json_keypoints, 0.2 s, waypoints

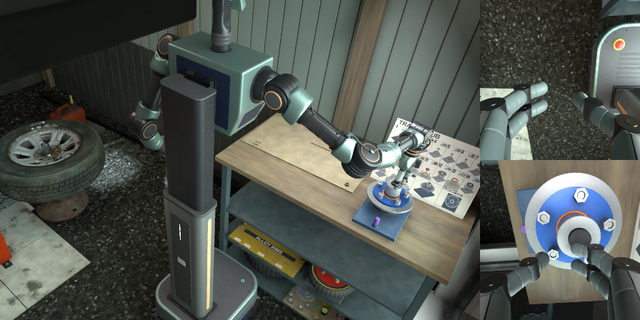R 420 -613 1045, 0 0 -100, 100 -1 0, 25, tips 0 -21 145, 12 20 147, -12 21 147. L 104 329 660, -2 12 -99, -8 -99 -12, 30, tips 0 24 145, 12 -23 147, -12 -23 147. Base. Camera -906 -781 2028, 64 45 -62, 61 -79 6
{"right": {"points": [419.4, -613.1, 1164.5, 397.3, -612.3, 1044.5, 442.1, -613.0, 1044.6], "thumb": [0.0, -21.3, 145.4], "index": [11.5, 20.5, 146.8], "middle": [-11.5, 20.7, 146.7]}, "left": {"points": [106.4, 314.4, 778.7, 102.3, 304.6, 656.6, 106.4, 353.6, 662.6], "thumb": [0.0, 24.0, 145.4], "index": [11.5, -22.7, 146.7], "middle": [-11.5, -22.7, 146.7]}, "base": [0.0, 0.0, 0.000]}

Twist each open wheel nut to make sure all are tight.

{"right": {"points": [413.7, -621.4, 1164.4, 392.4, -614.0, 1044.5, 435.3, -627.7, 1044.4], "thumb": [0.0, -21.0, 145.6], "index": [11.5, 20.3, 146.8], "middle": [-11.5, 20.8, 146.6]}, "left": {"points": [106.4, 314.7, 778.6, 102.4, 304.7, 656.5, 106.5, 353.9, 662.5], "thumb": [0.0, 24.3, 145.5], "index": [11.5, -23.0, 146.8], "middle": [-11.5, -23.0, 146.8]}, "base": [0.1, 0.0, 0.000]}
